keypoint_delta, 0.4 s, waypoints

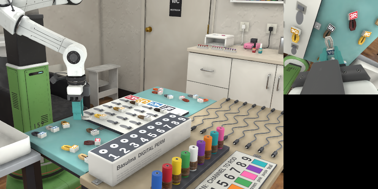R -229 423 1032, 0 100 0, -3 0 -100, 24. Base. Camera 494, 1 31 95, 100 -2 0

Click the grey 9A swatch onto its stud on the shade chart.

R535496515487499474513499529 B500500500
